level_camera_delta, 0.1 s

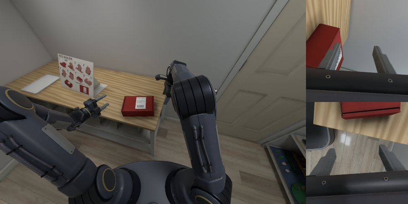R 80 498 475, -21 98 0, -1 0 100, 80. L -317 505 458, 47 18 86, 0 -98 21, 60. Base. Head 0 49. Camera 668, 0 75 66, 100 0 0

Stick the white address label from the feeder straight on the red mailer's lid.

R509498499499500499500 L500501500 B500500500
